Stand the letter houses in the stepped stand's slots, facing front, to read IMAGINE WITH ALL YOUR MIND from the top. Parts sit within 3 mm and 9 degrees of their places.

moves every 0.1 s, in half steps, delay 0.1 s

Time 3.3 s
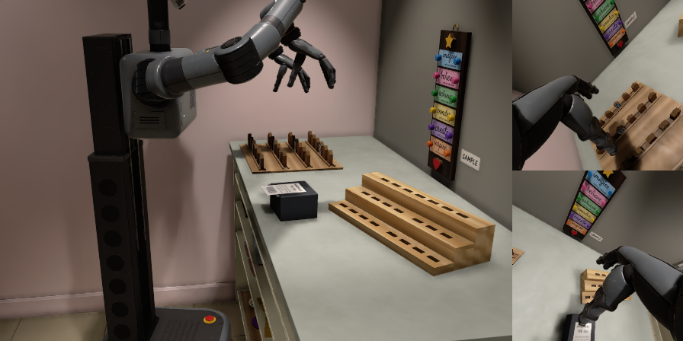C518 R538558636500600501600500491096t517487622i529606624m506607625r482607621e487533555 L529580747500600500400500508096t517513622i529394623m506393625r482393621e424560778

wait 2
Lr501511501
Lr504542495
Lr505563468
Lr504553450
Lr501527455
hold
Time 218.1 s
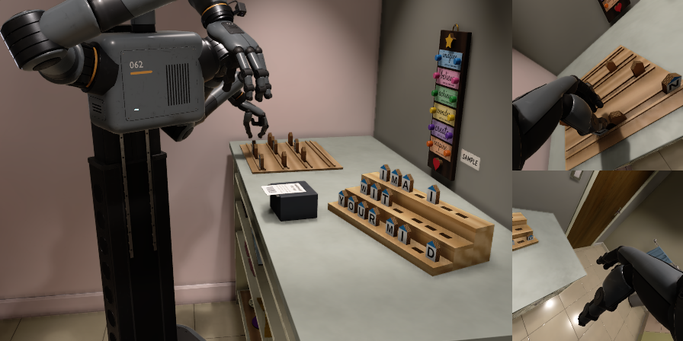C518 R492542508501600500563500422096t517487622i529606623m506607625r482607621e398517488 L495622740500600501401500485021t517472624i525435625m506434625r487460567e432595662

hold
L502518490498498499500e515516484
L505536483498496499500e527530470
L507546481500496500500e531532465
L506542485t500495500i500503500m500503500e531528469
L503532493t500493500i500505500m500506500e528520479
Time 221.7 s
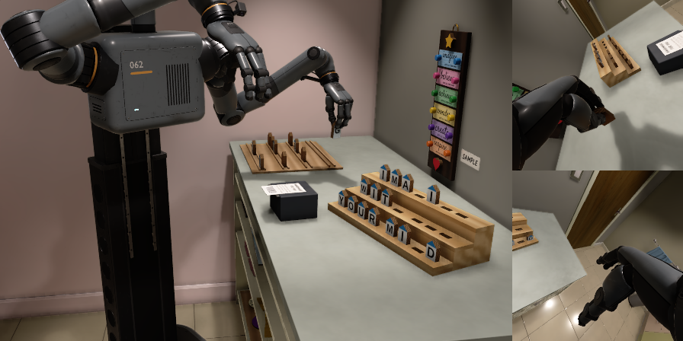C518 R492542508501600500563500422096t517487622i529606623m506607625r482607621e398517488 L565596668499600500448500586007t517464623i525440624m506440624r486458557e478586686

L527496474500512500500
L511498487498506499500
hold
hold
hold
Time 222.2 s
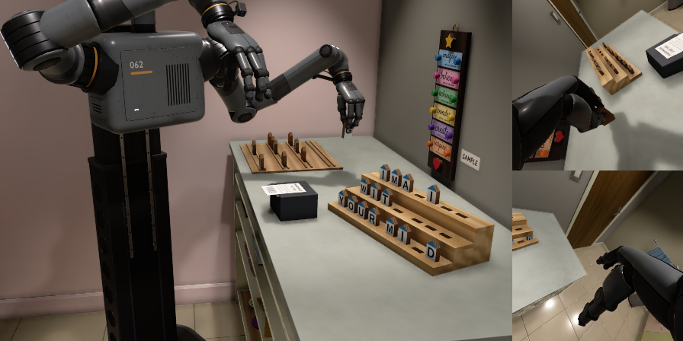C518 R492542508501600500563500422096t517487622i529606623m506607625r482607621e398517488 L570595663500600500455500589007t517464623i525440624m506440624r486458557e483585686

L500500500
B505500491
B512500475
L502500494 B521499455
R502504490 L504500489502502501500t504475490i499514495r500499500 B527498440
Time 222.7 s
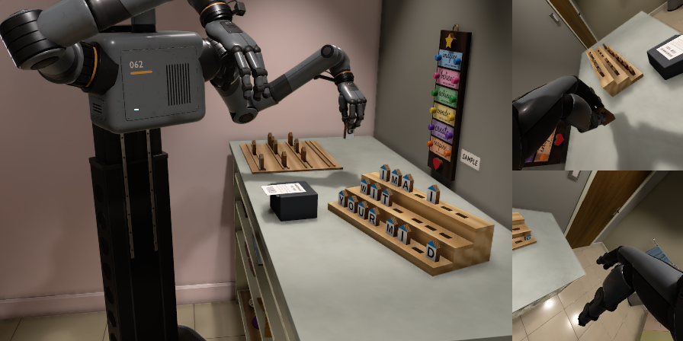C518 R489542503501600500560499420096t517487622i529606623m506607625r482607621e393517485 L574596656500600499458501591007t517464623i525440624m506440624r486458557e490585678

R499504487 B532498432
B533498430
B532498433
B528498440
B522499454
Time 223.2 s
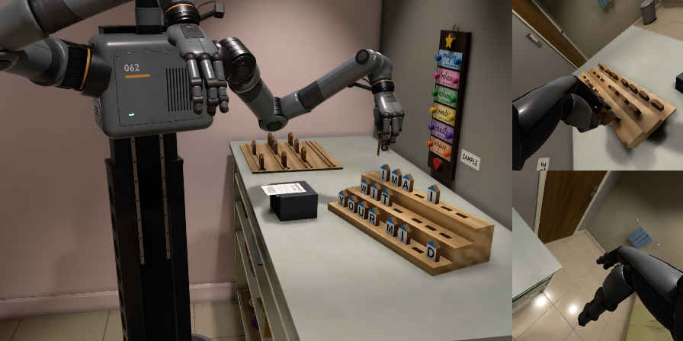C518 R470542473501600500539500408096t517487622i529606623m506607625r482607621e373517480 L590596600500600500482500598007t517464623i525441625m506441624r486457556e514585644

B514499472
R500498504 L500500506 B505499490
R503498508 L500500511
hold
hold
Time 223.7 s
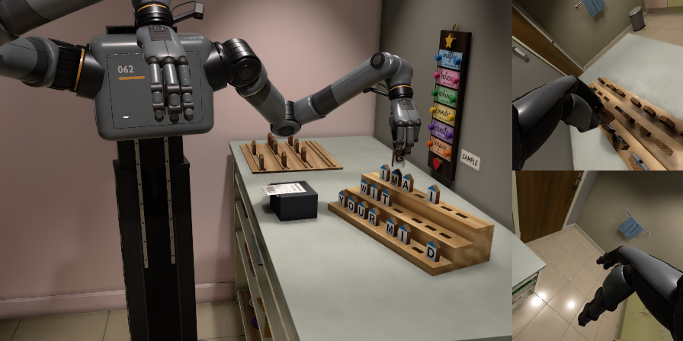C518 R464542466501600500532500405096t517487622i529606623m506607625r482607621e369517480 L591595585500600500490500599007t517464623i525441625m506441624r486457556e517585636

hold
hold
R498500499
hold
hold
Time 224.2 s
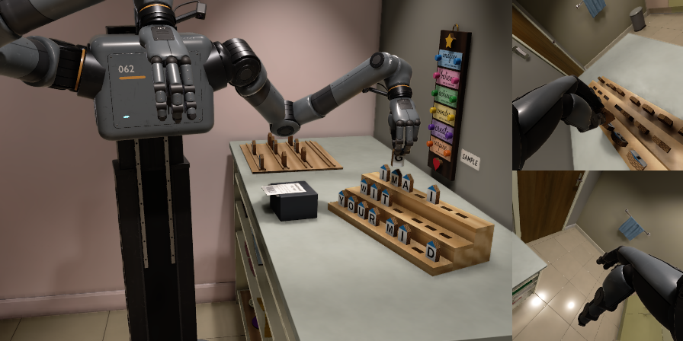C518 R464542466501600500532500405096t517487622i529606623m506607625r482607621e369517480 L591596585500600500489500599007t517464623i525441625m506441624r486457556e517585637

hold
L503498493502512501500 B500500500
L508496486502528501500e532468506
L515496478504546501500e552444510
L521498474506558500500e566426506
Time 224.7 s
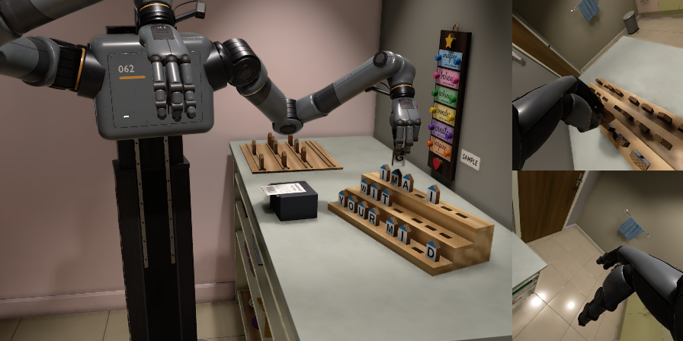C518 R464542466501600500532500405096t517487622i529606623m506607625r482607621e369517480 L593595583499600501503499600007t517464623i525441625m506441624r486457556e524579637

L523500468508568501500e575412495
L523502464508574501500e578404481
L523508464507576498500e573406466
L519516467508576497500e565414454
L515520474506568496500e552422454
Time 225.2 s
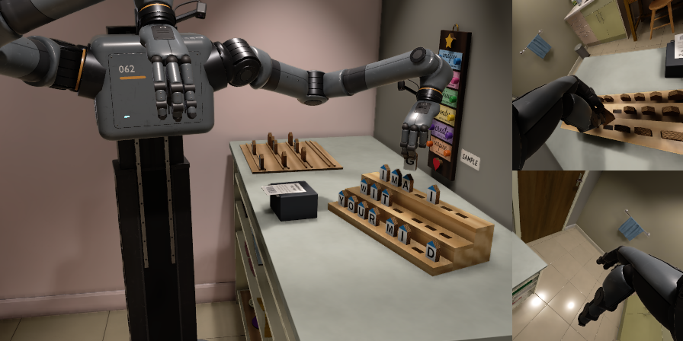C518 R464542466501600500532500405096t517487622i529606623m506607625r482607621e369517480 L599596575502600508564492577007t517464623i525441625m506441624r486457556e544555631

L511522483504558495500e538450457
L508518490503544497500e521474467
L504514495501530496500e514480480
L501508498501516498500e505480493
Le503484497
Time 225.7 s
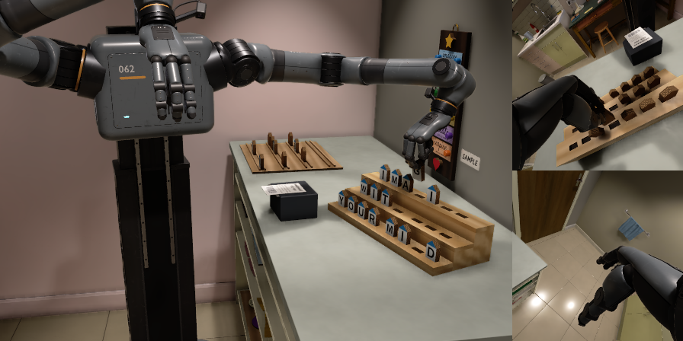C518 R464542466501600500532500405096t517487622i529606623m506607625r482607621e369517480 L602601571509599509590488543007t517464623i525441625m506441624r486457556e550545623

L498500499500502500500
hold
hold
hold
hold
L503526499510504491500
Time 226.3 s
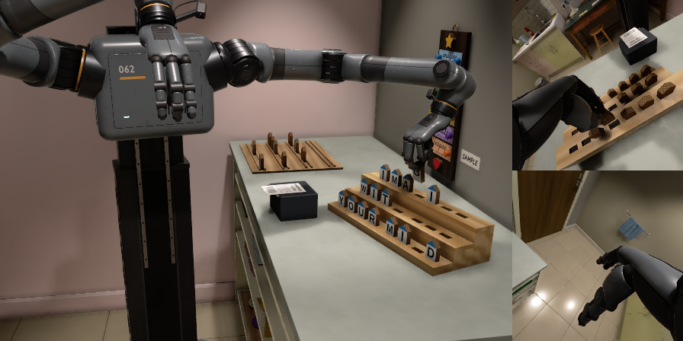C518 R464542466501600500532500405096t517487622i529606623m506607625r482607621e369517480 L601602571509599509590488541007t517464623i525441625m506441624r486457556e550544623

L503550497520508482500
L498550493523508479500
L492534488521504480500
L490520487512502485500
L492512488504500495500
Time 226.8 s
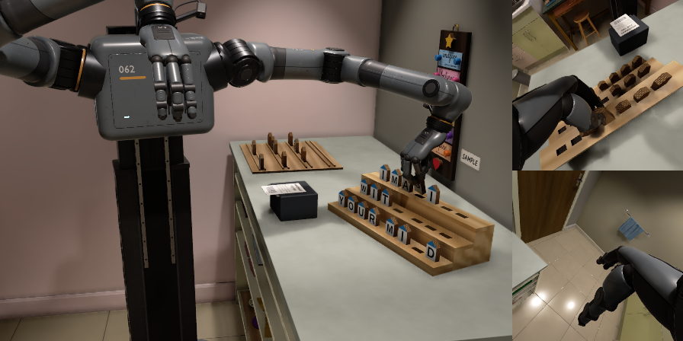C518 R464542466501600500532500405096t517487622i529606623m506607625r482607621e369517480 L601611570524594525589468533007t517464623i525441625m506441624r486457556e551543622

L495508490497500501500
L498506493492500505500
L505504504482498512500
L511502515475498520500
L514506518473498524500
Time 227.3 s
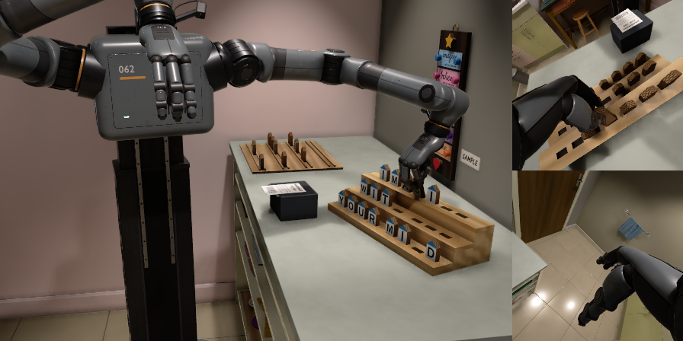C518 R464542466501600500532500405096t517487622i529606623m506607625r482607621e369517480 L601613569519597518590476536007t518464623i525440625m506441624r486457556e550547622

L515510517475498525500e505524483
L509508510483500515500e505512487
L503502503493500506500
hold
hold
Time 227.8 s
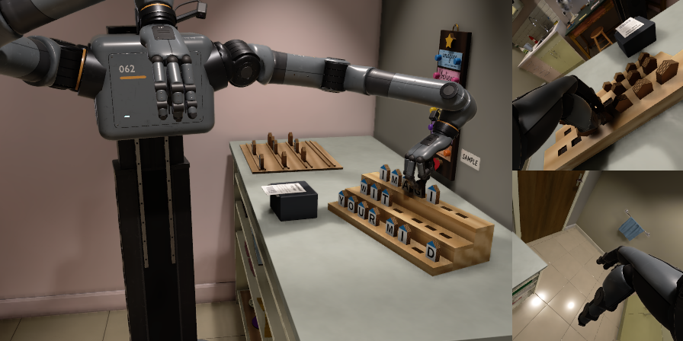C518 R464542466501600500532500405096t517487622i529606623m506607625r482607621e369517480 L603615571505600503592494539007t518464623i525440625m506441624r486457556e551550620

Lt502481493i499511496m500509496
Lt501494498i500504499m500503499
Lt500501500i500499500m500499500
Lt500501500
Lt500501500i500498500m500498500
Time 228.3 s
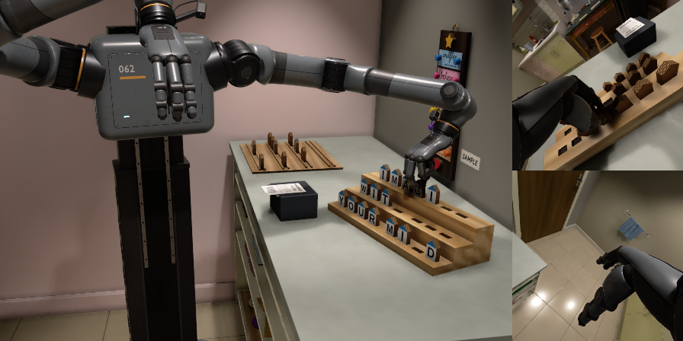C518 R464542466501600500532500405096t517487622i529606623m506607625r482607621e369517480 L603614571505600503592494539010t518466624i525439625m506440625r486457556e551550620

Lt500502500i500498500m500498500
Lt500504500i500496500m500496500
hold
Li500499500m500498500r500502504
Lr500501505
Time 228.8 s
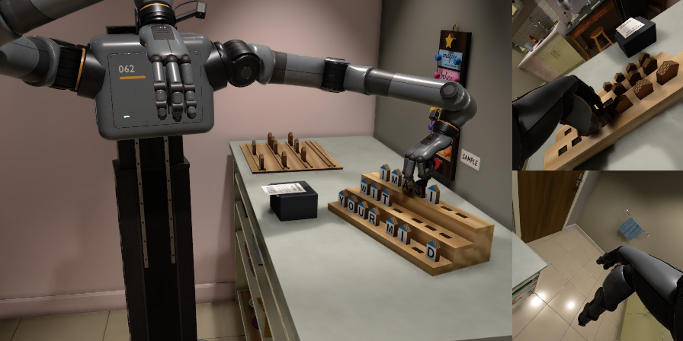C518 R464542466501600500532500405096t517487622i529606623m506607625r482607621e369517480 L603614571505600503592494539018t517470624i525435625m506436625r486457557e551550620

Lr500501505
Lr500501505
Lt499501500r500501505
L499498502r500501504
L499494502
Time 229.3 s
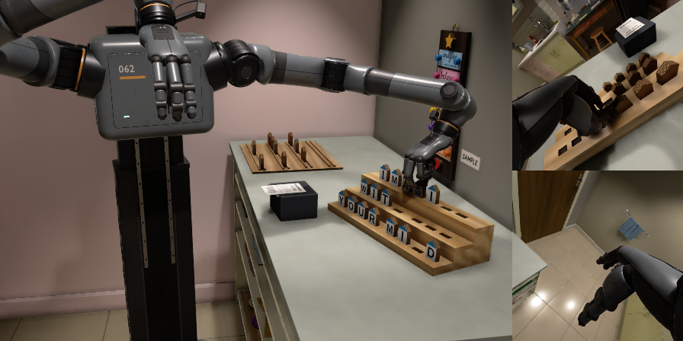C518 R464542466501600500532500405096t517487622i529606623m506607625r482607621e369517480 L603614571505600503592494539018t517471624i525436625m506436625r487459565e551550620

L500486500
L500476500499500502500r500500501
L500462500497500507500
L500452506494496510500t500501500i500498500m500499500
L488458532495482507500
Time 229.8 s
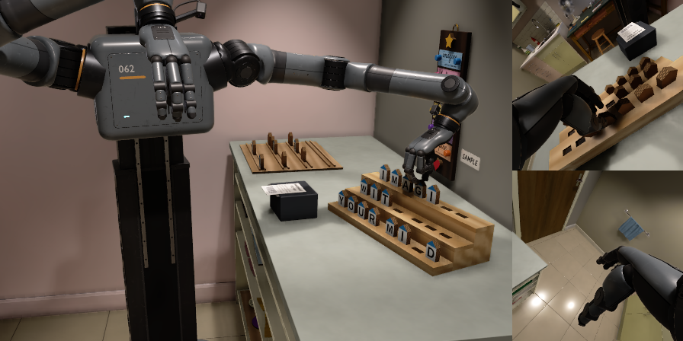C518 R464542466501600500532500405096t517487622i529606623m506607625r482607621e369517480 L603608571502600501592498540019t517471624i525436625m506436625r487459567e551548620

L473470563499466502500
L463484591500452500500
L458494608499444502500e413510612
L457500616499440502500e402528602
L455504616500440500500e389548588
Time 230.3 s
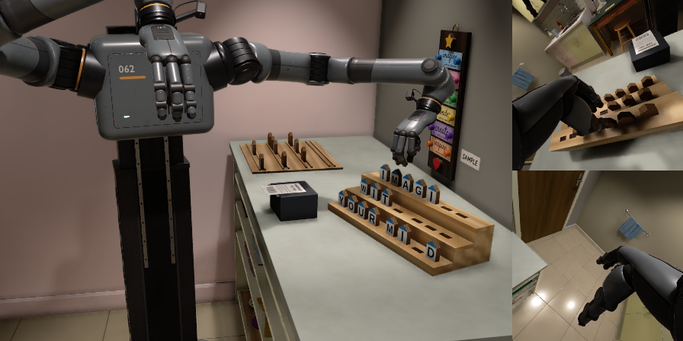C518 R464542466501600500532500405096t517487622i529606623m506607625r482607621e369517480 L595602592500600500570500571021t516472624i525434625m506435625r487459567e532550645

L455510616500440500500e384564566
L455512616502440501500e386568546
L453514615501440503500e388566527
L454516613499440502500e393554516
L454516613500440500500e400554502
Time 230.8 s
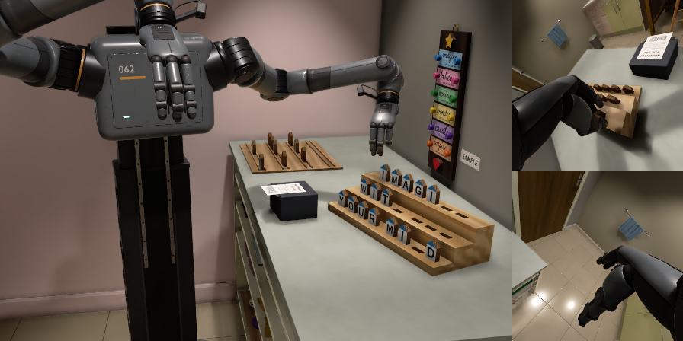C518 R464542466501600500532500405096t517487622i529606623m506607625r482607621e369517480 L582605623500600500520500598021t516472624i525434625m506435625r487459567e502567657

L456516614502442501500e409540497
L454516613499442502500e420536490
L456516614499440502500e429532485
L454520613500440500500e432522486
L456518614502442501500e445524481
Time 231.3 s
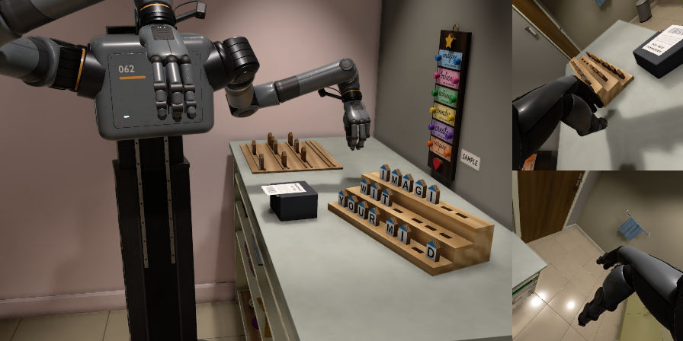C518 R464542466501600500532500405096t517487622i529606623m506607625r482607621e369517480 L570609654500600499465501594021t516472624i525434625m506435625r487459567e480576654

L456518614502442501500e459526478
L456518612500440500500e472530474
L456518614502440501500e476524478
L456520612502442501500e489524479
L456520612502442501500e495518485
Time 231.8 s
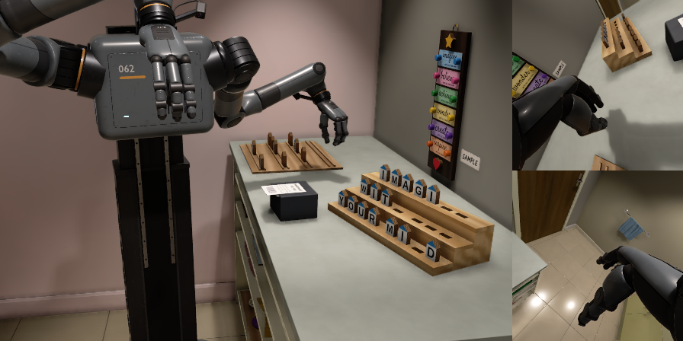C518 R464542466501600500532500405096t517487622i529606623m506607625r482607621e369517480 L558614685500600500421500561021t516472624i525434625m506435625r487459567e473583648

L456520612500440500500e500512489
L456520614500440500500e509510493
L457522610502440501500e511504498
L463520601502446501500
L470516589503454499500e512492507
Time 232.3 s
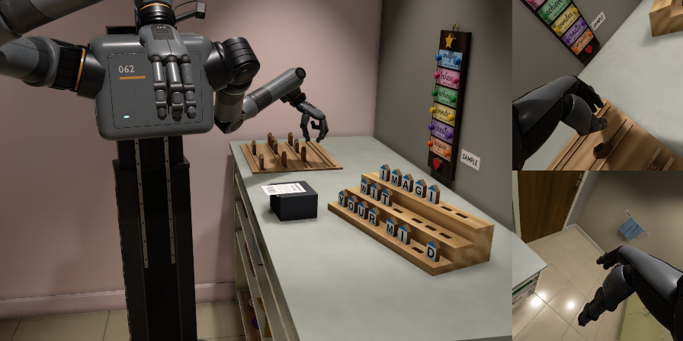C518 R464542466501600500532500405096t517487622i529606623m506607625r482607621e369517480 L545620714500600499401500510021t516472624i525434625m506435625r487459567e474584648

L478512569503464499500e523500502
L486508546502474501500e521502502
L494504526502486501500
L500500511
hold
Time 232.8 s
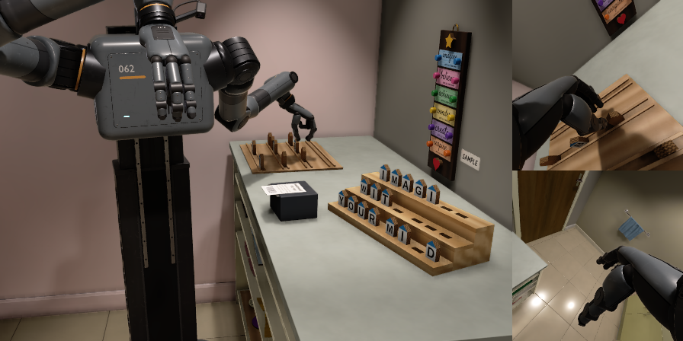C518 R464542466501600500532500405096t517487622i529606623m506607625r482607621e369517480 L540623728500600499401500485021t516472624i525434625m506435625r487459567e478583649

L502498501502500501500
hold
hold
L501502498
hold
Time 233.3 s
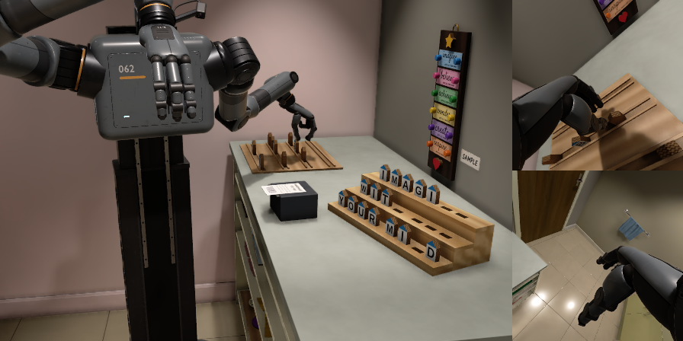C518 R464542466501600500532500405096t517487622i529606623m506607625r482607621e369517480 L540623728500600500401500485021t516472624i525434625m506435625r487459567e478583649

L501506496
L502522488
L503538482500498500500
L504544480
L504540484t500494500i500505500m500505500
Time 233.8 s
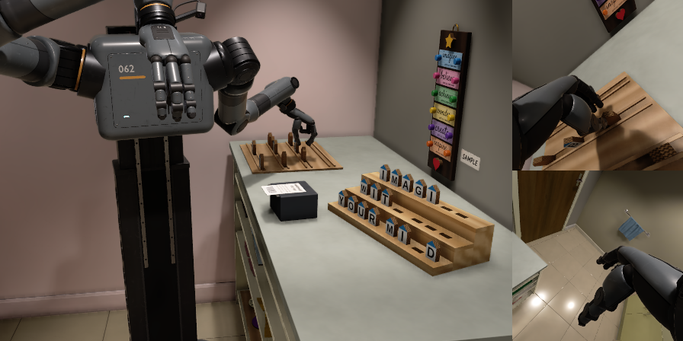C518 R464542466501600500532500405096t517487622i529606623m506607625r482607621e369517480 L541629725500600500401500484021t516472624i525434625m506435625r487459567e477587646

L502528494
L498518499t500494500i499506500m500506500
L500508500t500494500i499506500m500506500
Lt500499500i499506500m500501500
Lt501496499i500502499m500502499
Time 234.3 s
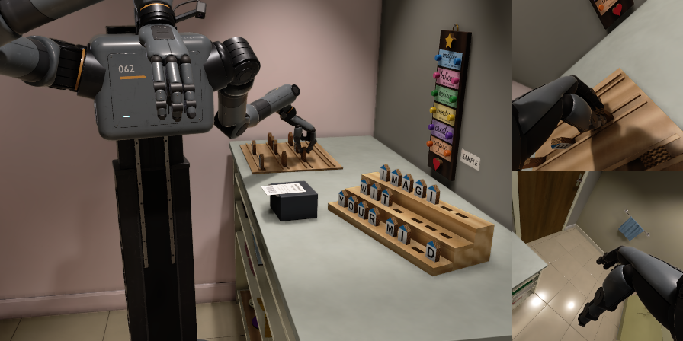C518 R464542466501600500532500405096t517487622i529606623m506607625r482607621e369517480 L541633724500600500401500484010t516467625i525441625m506441625r487459567e477588644

Lt502486495i500506497m500506497r500500498
Lt503476491i499510496m500511495r500500497
L500494500t503473489i499513495m500513494
L500476494r500500497
L505460481500510500500r500500497
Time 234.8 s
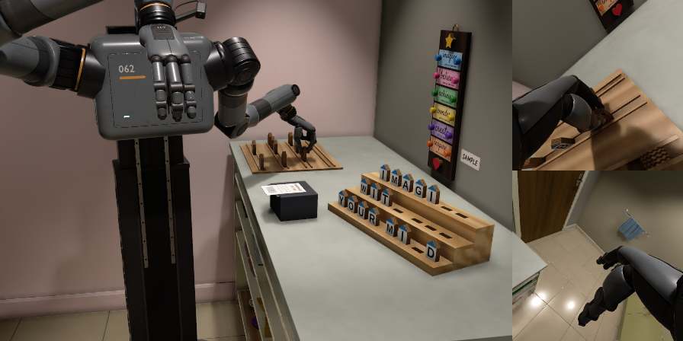C518 R464542466501600500532500405096t517487622i529606623m506607625r482607621e369517480 L541632724500600500401500484007t516465623i525441625m506441625r487459564e476588644

L513458456500534500500
L522460433500558500500r500500497e500494504
L529464415500574500500e508494507
L533466404498584499500
L534468397498586499500r500499497
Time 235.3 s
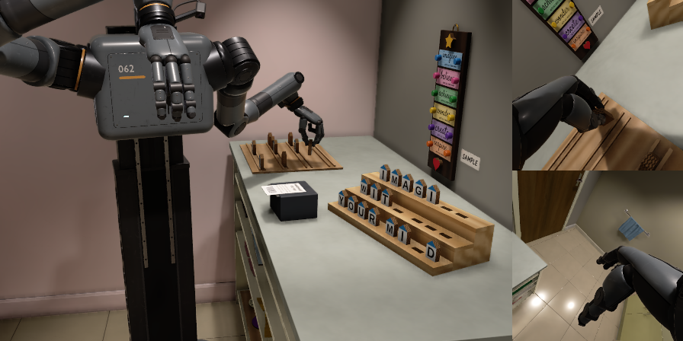C518 R464542466501600500532500405096t517487622i529606623m506607625r482607621e369517480 L547621705500600501407500536007t516464623i525441625m506441625r487459560e476587646

L533468393497586501500
L535470387497588501500
L538470386498586499500
L539472382500582500500r500499499e515474523
L538476380499580502500e512464530
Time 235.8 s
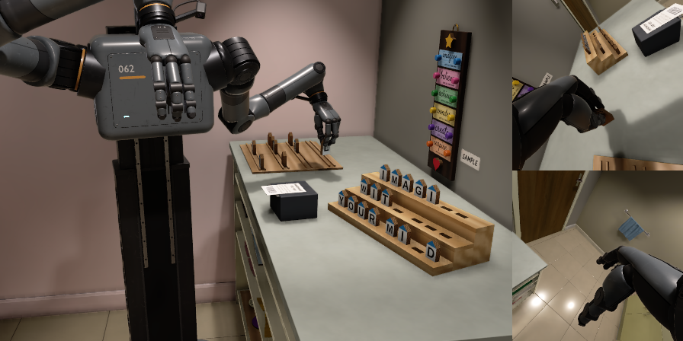C518 R464542466501600500532500405096t517487622i529606623m506607625r482607621e369517480 L557613675500600501460499591007t516464623i525441625m506441625r487458557e481583649

L536478381497576501500e523460530
L538478382497572501500e535462526
L538480380497568501500e547462523
L538482380498564499500e558476510
L539484378498560499500e567470509
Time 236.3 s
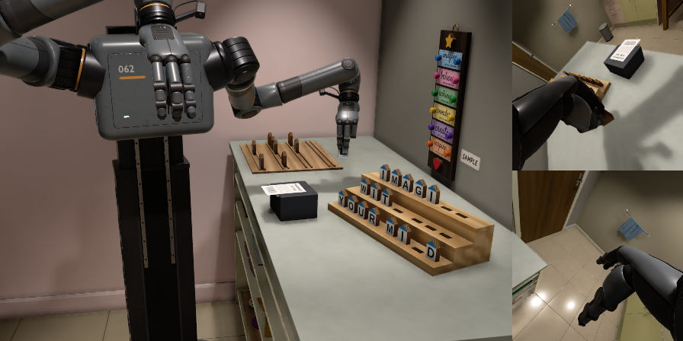C518 R464542466501600500532500405096t517487622i529606623m506607625r482607621e369517480 L567608644500600501523499597007t516464623i525441625m506441625r486457556e491574655

L539486378498556499500e575474501
L538486382500550500500e581468497
L538486382500548500500e589466487
L538490382498544499500e590470477
L538492380498540499500e594464468
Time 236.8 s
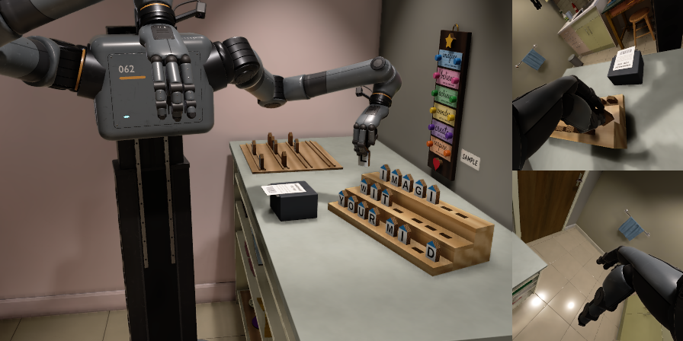C518 R464542466501600500532500405096t517487622i529606623m506607625r482607621e369517480 L577605612500600500565500576007t516464623i525441625m506441625r486457556e513566653

L536494381500536500500e594468457
L536496379498534499500e593460448
L536498381498530499500e590460439
L538500382498526499500e588450429
L538506380498522499500e582458416
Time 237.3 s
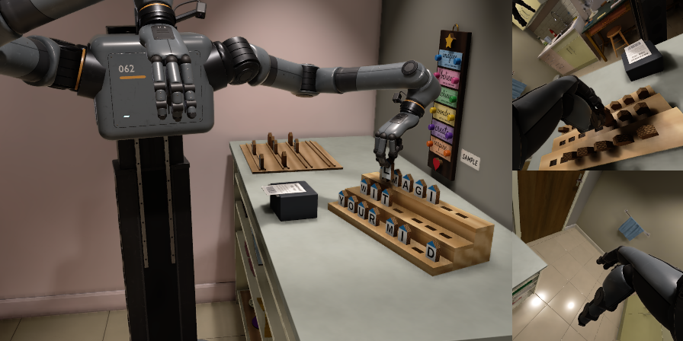C518 R464542466501600500532500405096t517487622i529606623m506607625r482607621e369517480 L587604580499600501585500553007t516464623i525441625m506441625r486457556e538554638

L538510382499518497500e570474407
L536512379501514496500e561486397
L534514385505510493500
L531516398509506488500
L524518417510504487500
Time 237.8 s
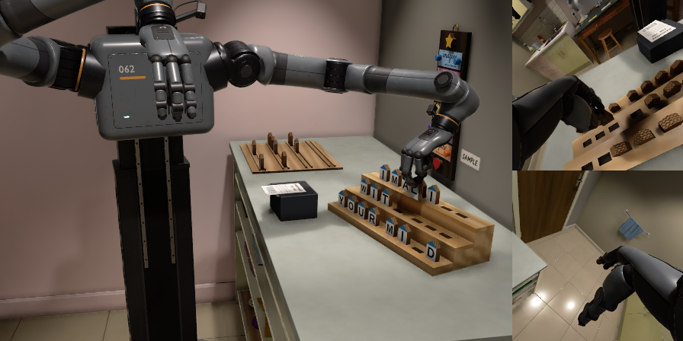C518 R464542466501600500532500405096t517487622i529606623m506607625r482607621e369517480 L597608550504600505591494542007t516464623i525441625m506441625r486457556e554551611

L516516437506502490500
L510514459503500493500
L504508480
L501504492
L499502497500500500500
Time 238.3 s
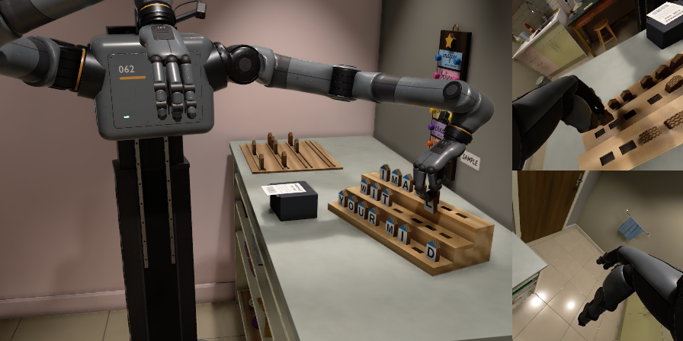C518 R464542466501600500532500405096t517487622i529606623m506607625r482607621e369517480 L600611540509599509591488541007t516464623i525441625m506441625r486457556e556554602

hold
hold
hold
hold
L501526503510500491500
L501552503520500482500
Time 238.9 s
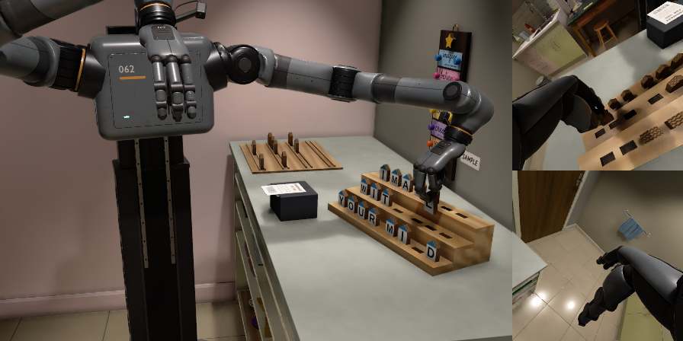C518 R464542466501600500532500405096t517487622i529606623m506607625r482607621e369517480 L600613541512599512590484540007t516464623i525441625m506441625r486457556e556554601

L497550497523502479500t505475490i499514495
L493534491521504478500
L490520487512502485500
L490512487
L494506489497500501500
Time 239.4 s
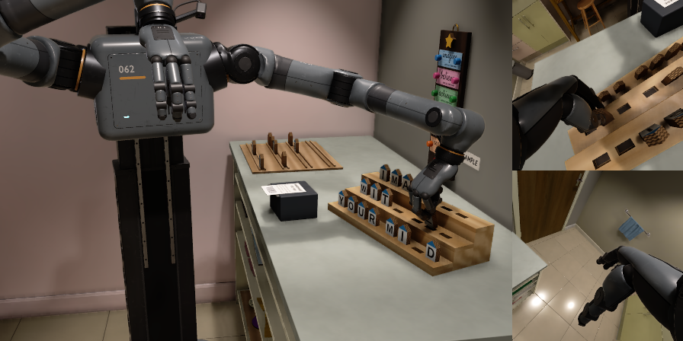C518 R464542466501600500532500405096t517487622i529606623m506607625r482607621e369517480 L599622538525593526587467535007t517465624i525441625m506442625r486457556e555557599

L498504495493500506500
L507504505482498512500
L511504515474498518500
L512506520472498521500
L511508517476498523500
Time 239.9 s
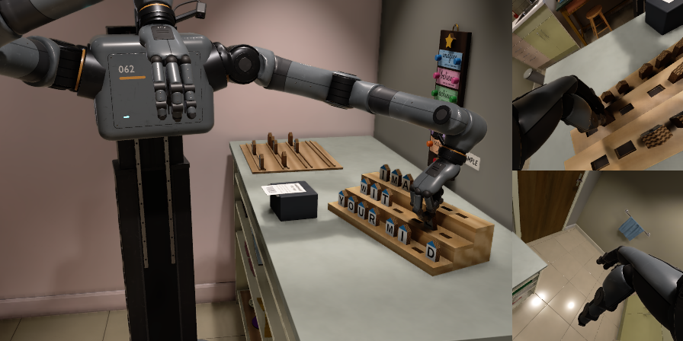C518 R464542466501600500532500405096t517487622i529606623m506607625r482607621e369517480 L600623540513599510590484541007t517465624i525441625m506442625r486457556e555559601

L507508509486500514500
hold
L500502500500500500500
hold
Lt502481493i499510496m500509495
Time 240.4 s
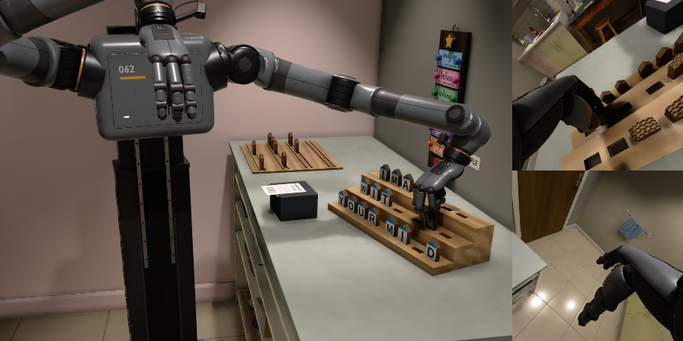C518 R464542466501600500532500405096t517487622i529606623m506607625r482607621e369517480 L601624541507600504591492541007t517465624i525442625m506442625r486457556e554560600

Lt501493498i500504499m500503499
Lt500501500i500499500m500499500
Lt500501500i500499500m500499500
Lt500502500i500498500m500498500
Lt500502500i500498500m500498500
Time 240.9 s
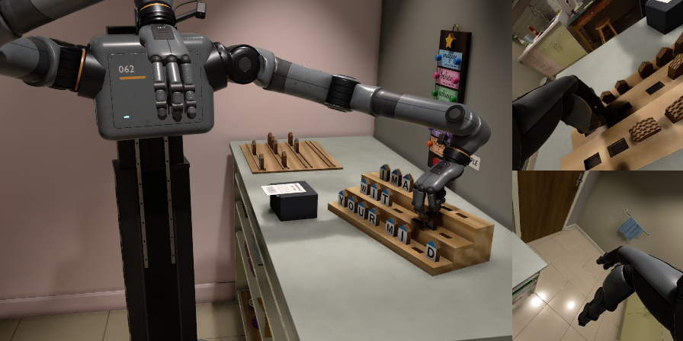C518 R464542466501600500532500405096t517487622i529606623m506607625r482607621e369517480 L601624541507600504591492541011t517467624i525440625m506440625r486457556e554560600

Lt500504500i500495500m500496500r500501502
Li500496500r500501505
Lr500501505
Lr500501505
L500498500r500501505
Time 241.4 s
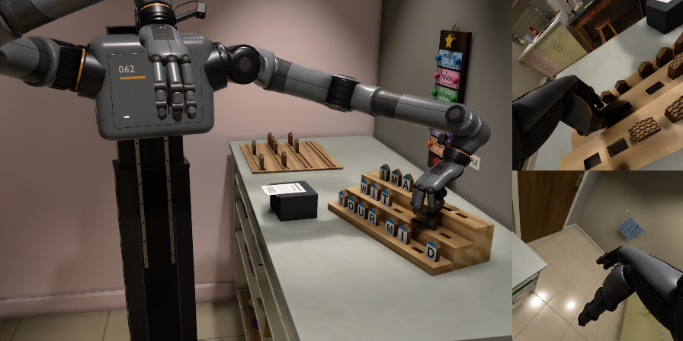C518 R464542466501600500532500405096t517487622i529606623m506607625r482607621e369517480 L601624541507600504591492541019t516471624i525435625m506436625r487459562e554560600

Li500501500r500501505
hold
L498498499
L498494499
L498484499499500502500
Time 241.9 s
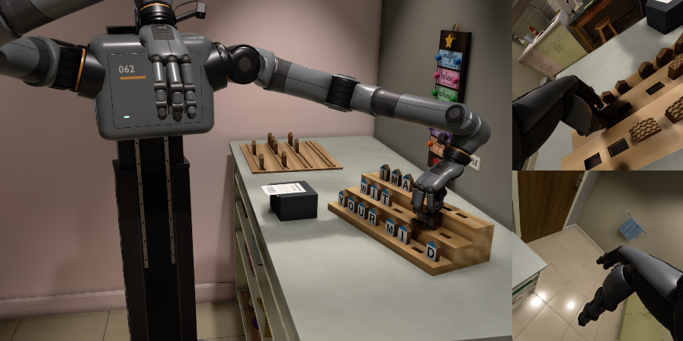C518 R464542466501600500532500405096t517487622i529606623m506607625r482607621e369517480 L601623541507600504591492542019t516471624i525436625m506436625r487460567e554560600

L499474502499500504500
L501460503495500509500
L502450505493496512500t500501500i500498500m500499500
L504444517495472509500e501468537
L502446533499448504500e488460581
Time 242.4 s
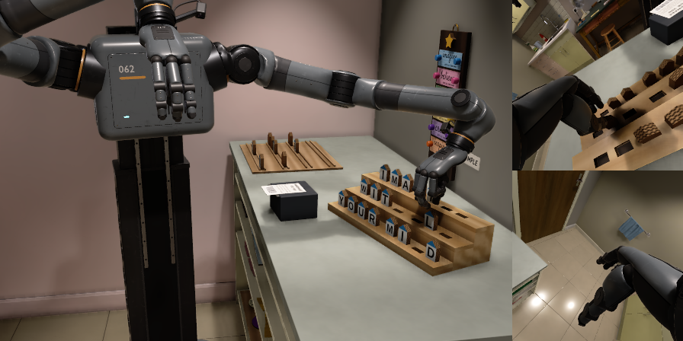C518 R464542466501600500532500405096t517487622i529606623m506607625r482607621e369517480 L601613542501600500587500549020t516472624i525435625m506435625r487460567e555555604

L500454554499434502500e471490602
L501464569499428502500e452524608
L504474583500422500500e439526613
L506482588500420500500
L507488582500426500500
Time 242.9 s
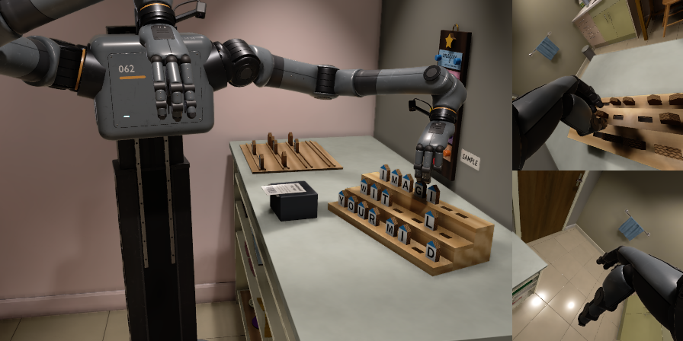C518 R464542466501600500532500405096t517487622i529606623m506607625r482607621e369517480 L602604561500600500537500593021t516472624i525434625m506435625r487460567e542557632

L505494571500436500500
L503498553500452500500
L501500535500466500500
L502500518500482500500
hold
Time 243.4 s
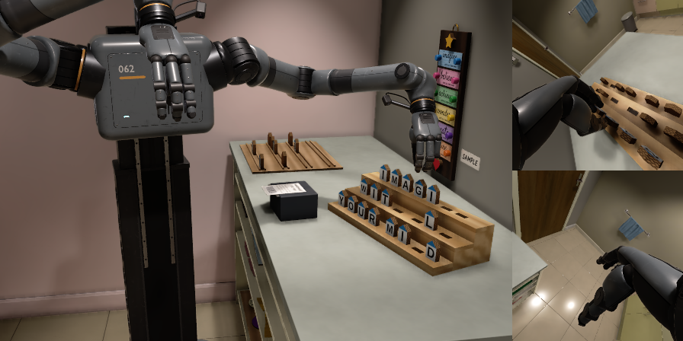C518 R464542466501600500532500405096t517487622i529606623m506607625r482607621e369517480 L603603573500600500497500600021t516472624i525434625m506435625r487460567e530559644

hold
hold
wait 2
L498502499
hold
hold
